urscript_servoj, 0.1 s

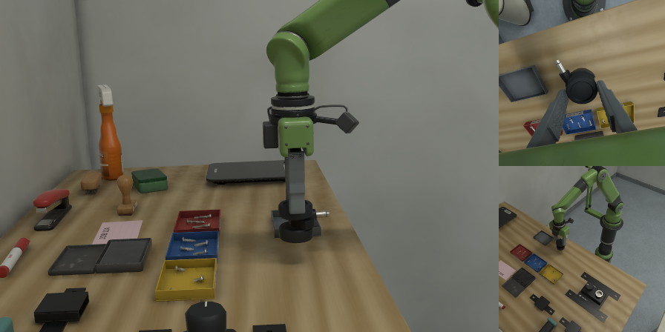R joints 17 31 92 -19 67 -35, 415 -128 990, 0 0 -100, 0 100 0, 50. Camera 492 775 1269, -1 -97 -23, -100 2 -4
servoj([0.2983, 0.5392, 1.6047, -0.3235, 1.1702, -0.6152])
rq_move(131)

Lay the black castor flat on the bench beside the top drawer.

servoj([0.2778, 0.5626, 1.6481, -0.2938, 1.0899, -0.5719])
rq_move(154)
